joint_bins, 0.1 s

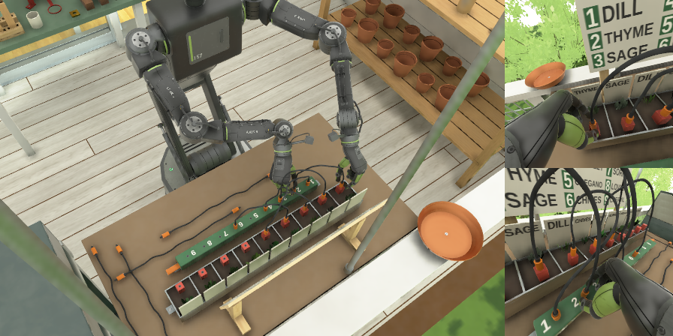R joints 67 0 -85 66 24 -88 134, 610 28 869, 35 25 -90, 55 -83 -1, 13, tips 15 27 124, 16 66 125, 6 44 74, -10 40 66, -21 39 60. L joints 88 29 -112 60 84 -28 60, 701 171 913, 8 -41 -91, -98 -19 0, 12, tips 15 -28 125, 15 -66 125, 7 -44 74, -10 -40 66, -21 -39 60. Torso joints 442. Base. Camera 1141 -536 2206, -43 31 -85, 55 83 3

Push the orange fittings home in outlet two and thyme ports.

128 128 128 128 128 128 128 21 128 128 128 128 128 128 128 128 128 128 128 128 128 128 128 128 128 128 128 128 128 128 11 128 127 128 128 128 128 128 128 128 128 128 128 128 128 128 128 128 128 128
